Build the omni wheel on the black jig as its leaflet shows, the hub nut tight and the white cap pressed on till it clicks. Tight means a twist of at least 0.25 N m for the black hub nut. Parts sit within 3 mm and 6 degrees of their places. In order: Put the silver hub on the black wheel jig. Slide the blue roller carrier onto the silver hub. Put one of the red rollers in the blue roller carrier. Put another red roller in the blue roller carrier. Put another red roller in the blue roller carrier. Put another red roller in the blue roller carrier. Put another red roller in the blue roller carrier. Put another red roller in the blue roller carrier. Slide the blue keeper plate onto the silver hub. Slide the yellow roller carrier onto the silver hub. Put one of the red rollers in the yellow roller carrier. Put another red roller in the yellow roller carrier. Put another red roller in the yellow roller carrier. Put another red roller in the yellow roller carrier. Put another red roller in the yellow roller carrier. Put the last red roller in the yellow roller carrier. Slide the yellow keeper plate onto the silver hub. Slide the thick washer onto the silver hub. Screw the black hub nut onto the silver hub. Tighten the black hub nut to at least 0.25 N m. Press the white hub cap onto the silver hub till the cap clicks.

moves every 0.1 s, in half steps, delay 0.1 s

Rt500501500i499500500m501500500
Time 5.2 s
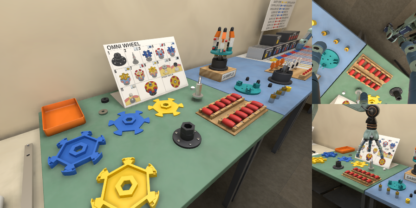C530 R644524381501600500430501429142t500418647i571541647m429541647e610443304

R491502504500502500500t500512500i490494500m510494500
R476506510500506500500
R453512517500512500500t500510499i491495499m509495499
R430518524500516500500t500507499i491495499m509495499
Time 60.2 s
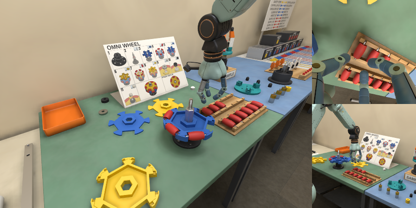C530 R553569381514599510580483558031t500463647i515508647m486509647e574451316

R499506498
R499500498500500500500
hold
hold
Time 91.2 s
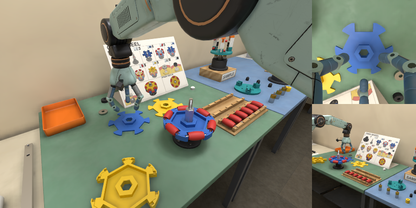C530 R471571372500600500409500541062t500461646i534519646m466519646e522493304

hold
R499512503
R499528503
R501546502
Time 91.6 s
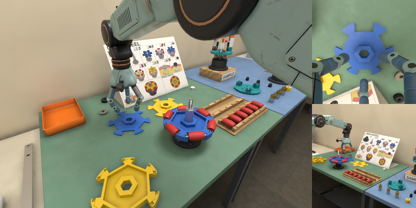C530 R471573372500600500409500541062t500461646i534519646m466519646e522493304

R500554500
R500550500
R500538500
R500530500
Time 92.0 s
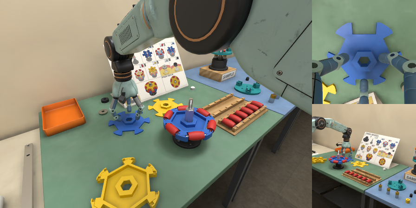C530 R471584372500600500409500541062t500461646i534519646m466519646e521497305

R500522500
R500512500
hold
hold
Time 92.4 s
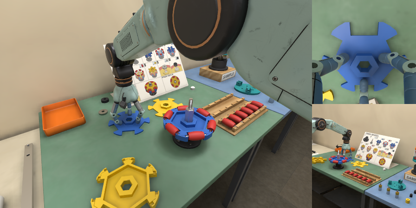C530 R471587372500600500409500541062t500461646i534519646m467519646e521499306

Rt500511500i490494500m510494500
hold
Rt500511500i490494500m510494500
Rt500501500i498499500m501499500
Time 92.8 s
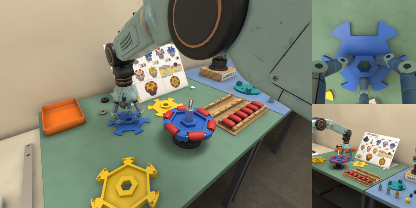C530 R471587372500600500409500541046t500469646i527516647m474515646e521499306

Rt500504498i492496497m506497497
Rt500510496i486492494m512493495
Rt500511496i484491493m514492494
R500502500502500499500
Ri486491494
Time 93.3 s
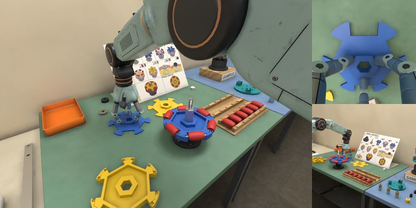C530 R471587372500600500409500541043t500470646i526515646m475514646e521499306

R500500500
hold
R500490500
R500474500
R500450500
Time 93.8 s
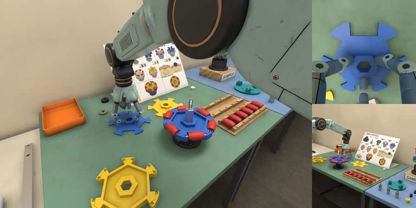C530 R471587372500600500409500541043t500470646i526515646m475514646e521499306

R500426500
R500404500
R502388499
R517384493
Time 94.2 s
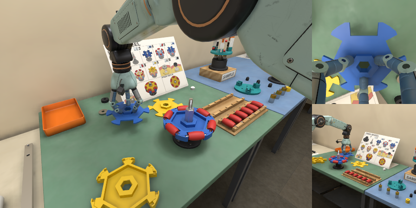C530 R471572372500600501409500541043t500470646i526515646m475514646e522492304

R541392483
R568412470
R593442458
R607466450
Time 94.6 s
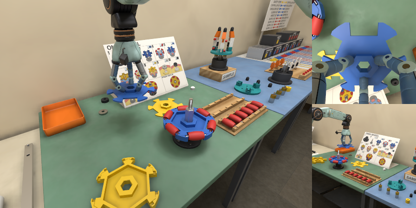C530 R480549369500600501409500541043t500470646i526515646m475514646e529476298

R613480448
R615486449
R613488450
R608488452
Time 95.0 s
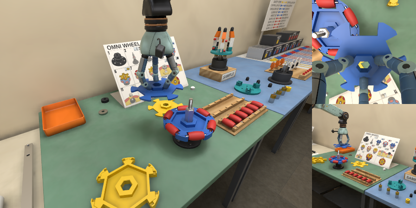C530 R503544358500600501409499541043t500470646i526515646m475514646e543456284

R597490456
R573504468t500511496i487490494
R537522485
R509526496
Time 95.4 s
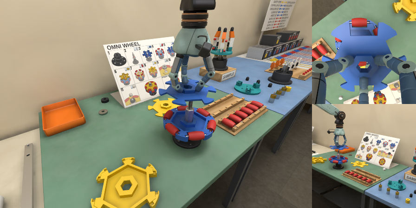C530 R524543349500600501409499541043t500470646i526514646m475514646e553447274

R500514500
hold
hold
hold
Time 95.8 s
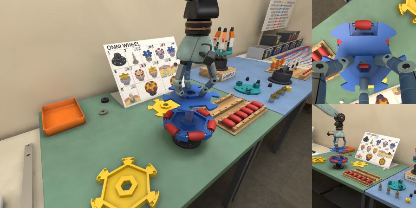C530 R525546348500600501409500541043t500470646i526514646m475514646e553447274

R503516501500502500500
R506532500500504500500
R504540500
R502540499
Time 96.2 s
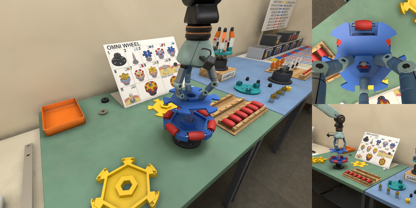C530 R526550348500600500409500542043t500470646i526514646m475514646e553448276

R500532500
R500526500
R500530500
R500538500
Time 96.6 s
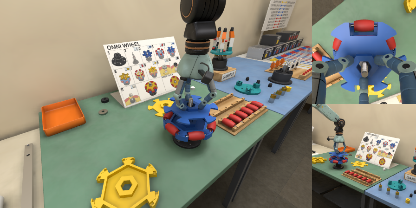C530 R526557348500600500410500543043t500470646i526514646m475514645e551449278

R500538500
R502530499
R502524499
R500520500
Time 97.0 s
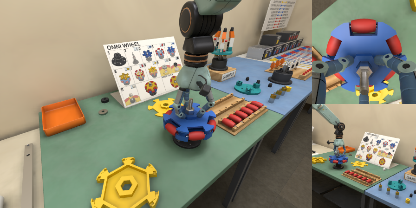C530 R526565348500600500409500543043t500471646i526514646m475514646e550452282

R500512500
hold
hold
Rt500508497i490493496m509494496
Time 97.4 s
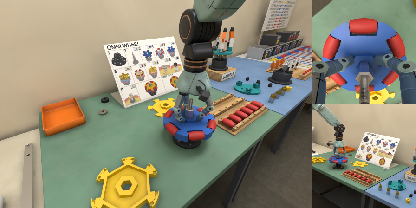C530 R526568348500600500410500543043t500471646i526514646m475514646e549453283

R500496500t500503499i496498499m503498499
R500490500t500499500i501500500m499501500
R502478499t500497500i503501500m497502500
R500458500t500495500i504502500m496502500
R500436500t500483500i514509500m485508500
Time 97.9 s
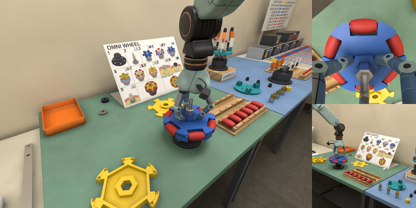C530 R526565348500600500410500543047t500469646i528515646m473516646e550452282

R499414498t500473501i523514501m476514501
R493398492500498500500t500465501i530518501m469518501
R471408471500490500500i523514500m477514500
R447426448500480500500t500486499
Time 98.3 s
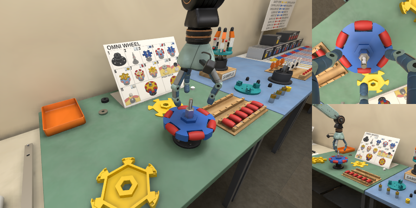C530 R525545347500600501409500541111t500435648i555531648m446531648e553445271

R426460429498474501500m495503499
R417488419497472499500
R415500418497470499500
R414502416498470501500
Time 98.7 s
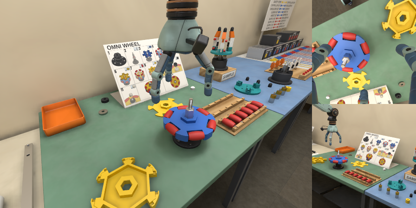C530 R509537331501600501403501523129t500427647i563536647m438536647e552442263

R412502415499470503500
R413506414498470501500t500501500
R417528419498472501500
R429554432498476501500
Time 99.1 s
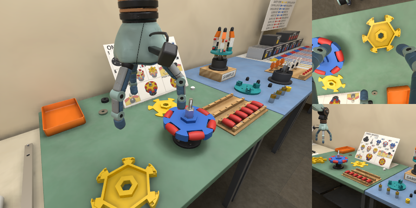C530 R492538315501600501400501503129t500427646i563536647m438536647e550442259

R453584454498484501500
R475604476499490503500
R489610489
R497598497
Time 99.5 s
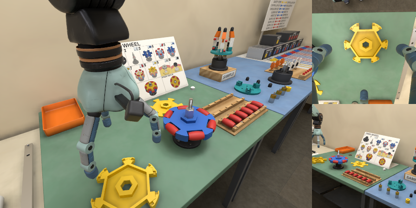C530 R481554304501600501401501490129t500428646i563536647m437536647e542446262

R501570502
R503546501
R502522499
R502508499
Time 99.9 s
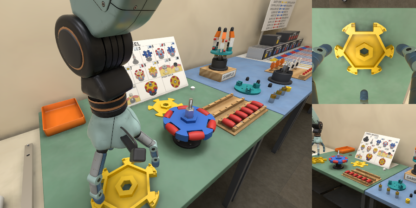C530 R481570304500600500401500489129t500428646i563536647m437536647e535451267

hold
hold
R498512501
R498528501
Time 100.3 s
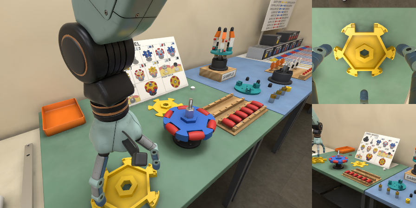C530 R481572304500600500401500489129t500428646i563536647m437536647e535451267

R498546501
R498556501
R500550500
R500538500
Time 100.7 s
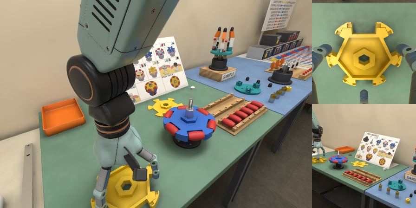C530 R480582304500600500401500489129t500428646i563536647m437536647e530455270

R500530500
R500522500500500500500
R502512499
hold
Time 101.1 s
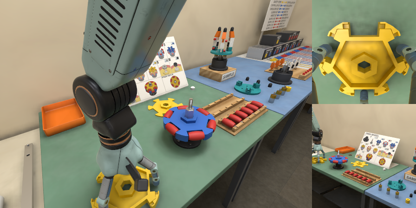C530 R480588304500600500401500489129t500428646i563536647m437536647e527458273

hold
Rt500506500i496498499m505497500
Rt500512500i491495499m510494500
Ri490494500m510494500
Rt500507500i496497500m504497500
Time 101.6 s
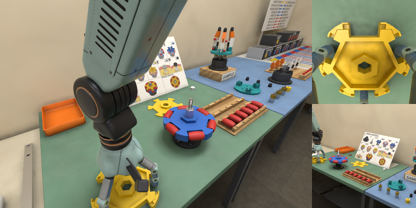C530 R480588304500600500401500489118t500434647i558534647m442534647e527458273

Rt500494500
Rt500500501i491495501m508495501
Rt500507502i484491501m516491501
Rt500512501i480489500m520489500
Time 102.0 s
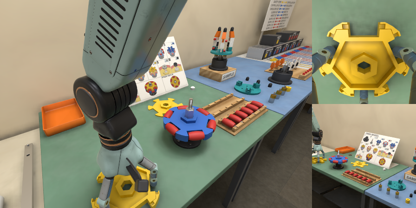C530 R480588304500600500401500489112t500434647i555531646m445531647e527458273

hold
hold
R500482500
R500460500
R500432500
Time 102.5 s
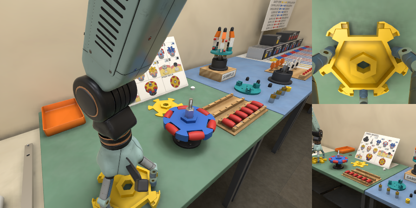C530 R480587304500600500401500489109t500436647i554530647m447529647e527458272

R500410500
R501390502
R506378509
R526386526
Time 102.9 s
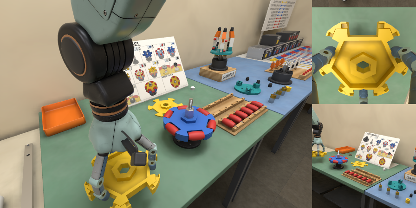C530 R480568304500600501401500489109t500436647i554530647m447529647e536450266

R547400548
R569432569
R581464583
R588480589
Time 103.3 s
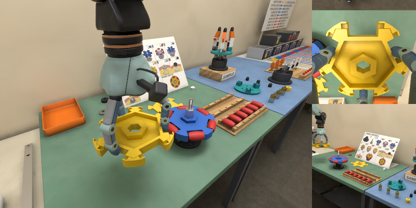C530 R492547316499600500401500489109t500436647i554530647m447529647e549444263

R591488590500502500500
R593490592
R591490590
R584490585
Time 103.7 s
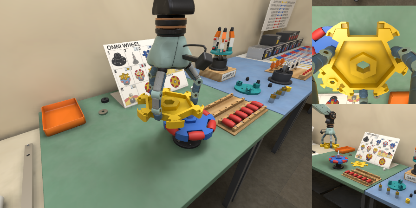C530 R510544333499600499400499490109t500436647i554530647m447529647e551444266

R575496573i480491500m519492500
R547512546
R518528518
R504522505
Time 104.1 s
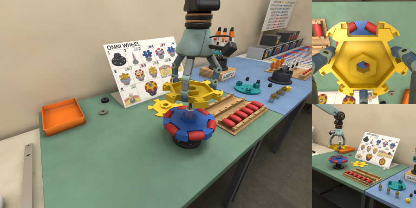C530 R525544348499600499400499490109t500436647i554530647m447529647e553446273

R500508500502502499500
hold
hold
R501516502
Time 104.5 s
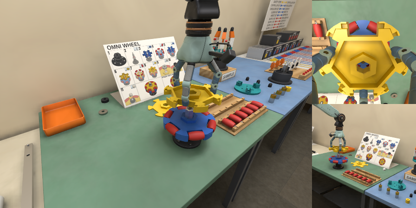C530 R525547348500600500400500491109t500436647i554530647m447530647e553447274

R501532502
R503540501
R500540500
R499534498
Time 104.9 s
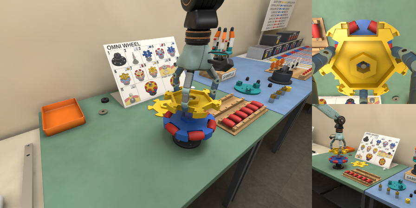C530 R525552348500600500400500491109t500436647i554530647m447530647e552448277

R500524500
R500526500
R502532499
R500530500
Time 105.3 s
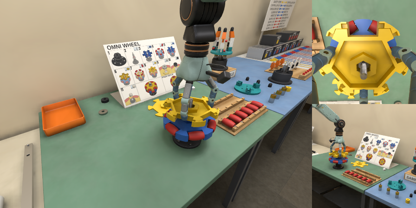C530 R525559348500600500400500491109t500436647i554530647m447530647e551450279

R500522500
R500512500
hold
hold
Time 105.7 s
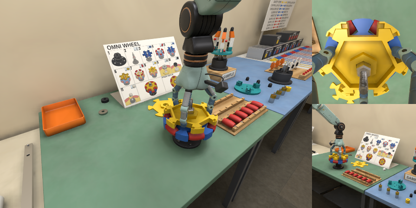C530 R525564348500600500400500491109t500436647i554530647m447530647e550452282

Rt500505501i490496501m510495501
R500498500t500500499i500500501m500500501
R500488500t500498500i502501500m498501500
R500472500t500496500i503502500m497502500
R500448500t500495500i504503499m495503499
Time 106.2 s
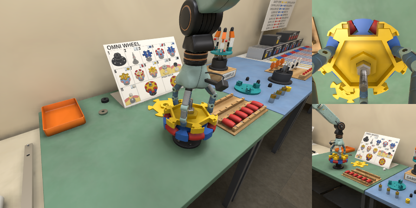C530 R525562348500600500400500491113t500434647i556531647m445531647e550451281

R502434499t500497500
R500438500
R501452502i501501500m499501500
R500476500t500501500
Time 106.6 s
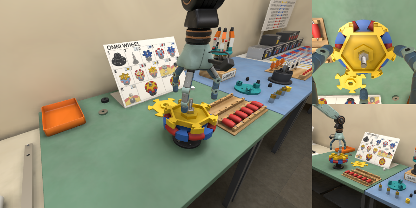C530 R526549348500600500400500491122t500430647i559534646m440533647e553447275

Rm500501500
hold
hold
R500500500t500512502i491495501m509495501
hold
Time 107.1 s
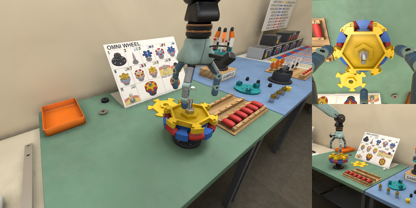C530 R525548348500600500400500491122t500431647i560534646m441534647e553447275

Rt500513502i491495501m509495501
Rt500513501i491495501m509495501
Rt500513501i492496501m508495501
Rt500510500i493496501m508496501
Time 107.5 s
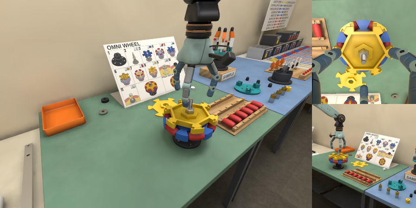C530 R525548348500600500400500491095t500447649i549528648m451528648e553447275

Rt500506499i493496500m507496500
Rt500504498i493496500m507496500
Rt500504498i494496500m507496500
Rt500505498i494497501m506497501
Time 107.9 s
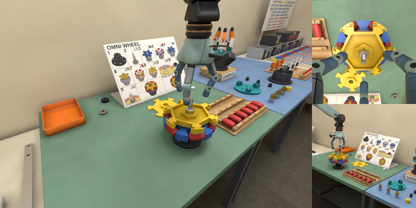C530 R525548348500600500400500491074t500458649i541523648m460523648e553447275

Ri495497501m506497501
Ri494497500m506496500
R501498502i494496500m506496500
R503484503500498500500i494496500m507496500
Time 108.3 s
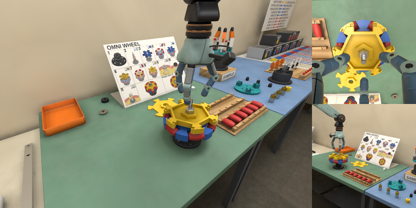C530 R525548348500600500400500491061t500462647i534520649m467519649e553447275

R514472507500496500500i494496500m506496500
R541476522499492503500i494497499m507496499
R572488538497488503500i493496499m507496499
R591498549497484503500i494497499m507496498
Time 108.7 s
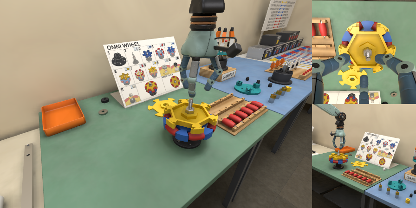C530 R532543352498600500401498487048t500463647i526515649m476514649e556447276

R602502556498482505500i494497499m507496498
R605502557498482505500i494497499m506496498
R608502558498482505500i494497499
R607504556498482505500i495497499
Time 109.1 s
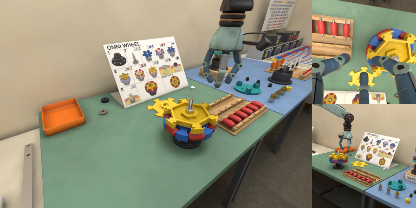C530 R551543362495600497403495475038t500463647i520512648m483510647e561450283

R607504556498480505500
R605504557500480504500m501500500
R604504555500482504500
R604504555500482504500
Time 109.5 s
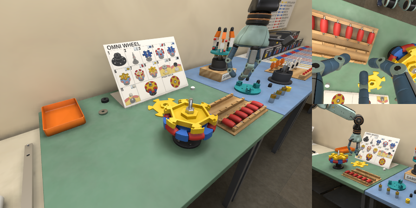C530 R574544374491599494408490462033t500463647i515509647m485508646e570457295

R605504557500482504500
R606512558500482504500
R602524556500482506500
R585554545500484506500
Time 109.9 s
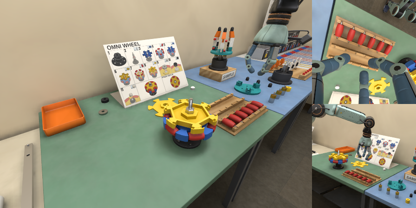C530 R597545386488599491415486450032t500463647i515509647m485509646e583471308

R563582533500490504500
R534596519
R512590508502498499500
R500566500
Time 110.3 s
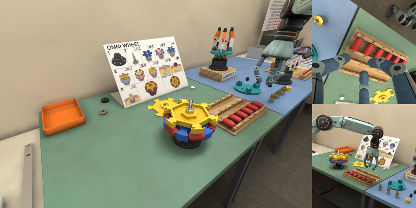C530 R611561394485598489420482443032t500463647i515509647m485509646e594489318

R500544500
R500522500
R498508501
hold
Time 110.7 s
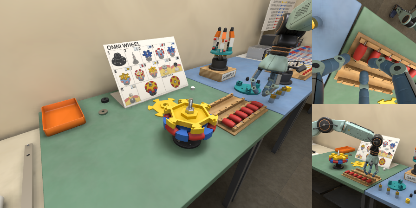C530 R611571394486598490420483442032t500463647i515509647m485509646e594491319

hold
R499518498
R498538494
R495548493
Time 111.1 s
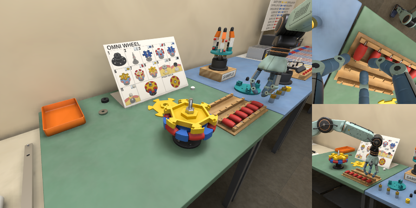C530 R611573394486599490420483442032t500463647i515509647m485509646e594492319

R493550494
R494542496
R495530498
R497516499
